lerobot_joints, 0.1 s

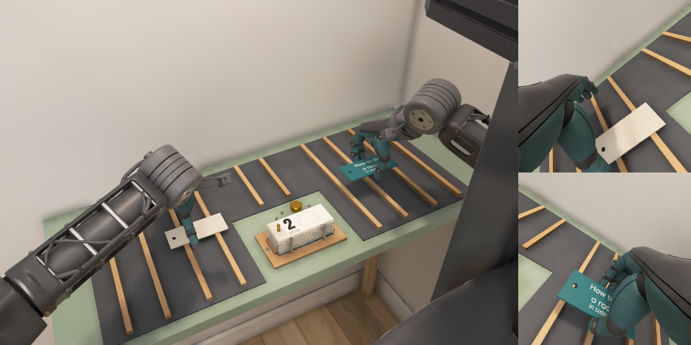R joints 34 35 -28 105 35 -80 28, 600 -216 887, 1 7 -100, 99 12 2, 47, tips 15 15 124, 24 77 126, 7 77 126, -10 42 61. L joints 63 47 -70 106 40 -73 60, 594 179 880, 2 0 -100, -100 -2 -2, 96, tips 15 30 113, 21 -123 113, 4 -124 114, -13 -124 111. Torso joints 365. Base. Camera -22 193 1469, 75 -20 -63, -31 -95 -6
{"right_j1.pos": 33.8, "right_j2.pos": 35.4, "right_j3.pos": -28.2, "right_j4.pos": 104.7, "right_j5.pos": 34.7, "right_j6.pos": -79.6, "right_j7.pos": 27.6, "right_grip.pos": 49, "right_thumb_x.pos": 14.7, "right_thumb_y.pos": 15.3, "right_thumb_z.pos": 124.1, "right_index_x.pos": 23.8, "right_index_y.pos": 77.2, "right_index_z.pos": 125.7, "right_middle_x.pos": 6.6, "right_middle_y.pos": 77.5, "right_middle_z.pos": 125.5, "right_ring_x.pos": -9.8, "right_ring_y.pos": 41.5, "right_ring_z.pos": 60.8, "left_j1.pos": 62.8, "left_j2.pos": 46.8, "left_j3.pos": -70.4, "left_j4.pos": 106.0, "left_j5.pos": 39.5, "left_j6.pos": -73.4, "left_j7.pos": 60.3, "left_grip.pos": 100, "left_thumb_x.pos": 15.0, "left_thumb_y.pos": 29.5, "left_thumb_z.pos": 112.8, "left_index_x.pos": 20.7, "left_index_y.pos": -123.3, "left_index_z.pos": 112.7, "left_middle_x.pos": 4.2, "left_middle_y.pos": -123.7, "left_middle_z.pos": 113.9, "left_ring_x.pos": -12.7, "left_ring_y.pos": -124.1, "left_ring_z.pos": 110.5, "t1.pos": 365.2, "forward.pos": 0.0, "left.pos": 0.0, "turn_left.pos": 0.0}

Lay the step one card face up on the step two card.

{"right_j1.pos": 33.8, "right_j2.pos": 35.4, "right_j3.pos": -28.2, "right_j4.pos": 104.7, "right_j5.pos": 34.8, "right_j6.pos": -79.7, "right_j7.pos": 27.6, "right_grip.pos": 33, "right_thumb_x.pos": 15.1, "right_thumb_y.pos": 19.5, "right_thumb_z.pos": 123.9, "right_index_x.pos": 23.7, "right_index_y.pos": 75.0, "right_index_z.pos": 125.6, "right_middle_x.pos": 6.5, "right_middle_y.pos": 75.0, "right_middle_z.pos": 124.7, "right_ring_x.pos": -9.8, "right_ring_y.pos": 41.6, "right_ring_z.pos": 60.7, "left_j1.pos": 63.8, "left_j2.pos": 46.2, "left_j3.pos": -71.5, "left_j4.pos": 105.9, "left_j5.pos": 38.2, "left_j6.pos": -76.4, "left_j7.pos": 65.5, "left_grip.pos": 100, "left_thumb_x.pos": 15.0, "left_thumb_y.pos": 29.3, "left_thumb_z.pos": 113.2, "left_index_x.pos": 20.7, "left_index_y.pos": -123.4, "left_index_z.pos": 112.6, "left_middle_x.pos": 4.2, "left_middle_y.pos": -123.6, "left_middle_z.pos": 114.0, "left_ring_x.pos": -12.6, "left_ring_y.pos": -123.8, "left_ring_z.pos": 110.4, "t1.pos": 364.4, "forward.pos": 0.0, "left.pos": 0.1, "turn_left.pos": 0.0}
